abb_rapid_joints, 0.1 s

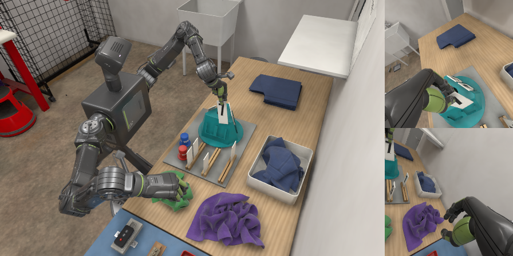R joints 85 63 -36 80 99 -90 -20, 506 -378 321, 20 17 -97, 74 62 26, 21, tips 15 29 124, 23 65 125, 6 65 125, -10 40 66, -22 40 59. L joints 141 27 -124 99 108 -96 146, 476 190 249, 20 -17 -96, -6 -98 16, 0, tips 15 -40 124, 24 -52 126, 7 -52 125, -10 -42 56, -22 -42 51. Torso joints 371. Base. Camera 749 -729 1020, -31 64 -70, 92 40 -4
T_ROB_R: MoveAbsJ [84.7,62.9,-35.8,79.8,98.7,-89.9,-20.4], vmax, fine, tool0;
T_ROB_R: g_MoveTo 20.5;
T_ROB_R: Set_thumb [14.6,29.2,124.0];
T_ROB_R: Set_index [23.2,64.5,125.4];
T_ROB_R: Set_middle [6.0,64.9,125.2];
T_ROB_R: Set_ring [-9.8,40.1,65.8];
T_ROB_R: Set_little [-21.8,39.5,59.3];
T_ROB_L: MoveAbsJ [141.1,27.2,-124.2,98.8,107.9,-96.0,146.4], vmax, fine, tool0;
T_ROB_L: g_MoveTo 0.0;
T_ROB_L: Set_thumb [15.3,-40.1,123.8];
T_ROB_L: Set_index [23.9,-51.7,125.7];
T_ROB_L: Set_middle [6.5,-51.9,124.6];
T_ROB_L: Set_ring [-9.9,-42.1,56.3];
T_ROB_L: Set_little [-21.7,-41.8,51.2];
Set_torso [370.7];
Set_base [0.0,0.0,0.0];

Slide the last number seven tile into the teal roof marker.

T_ROB_R: g_MoveTo 20.7;
T_ROB_R: Set_thumb [14.6,29.3,124.0];
T_ROB_R: Set_index [23.2,64.6,125.3];
T_ROB_R: Set_middle [6.3,65.7,125.3];
T_ROB_R: Set_ring [-9.8,39.6,65.5];
T_ROB_R: Set_little [-21.6,39.5,59.4];
T_ROB_L: MoveAbsJ [140.7,27.4,-124.2,98.5,108.1,-96.0,145.9], vmax, fine, tool0;
T_ROB_L: Set_thumb [22.7,-85.1,94.7];
T_ROB_L: Set_index [16.6,-26.6,111.9];
T_ROB_L: Set_middle [4.7,-32.0,112.1];
T_ROB_L: Set_ring [-10.0,-42.3,56.1];
T_ROB_L: Set_little [-21.1,-41.0,51.8];
Set_base [0.0,0.1,0.0];
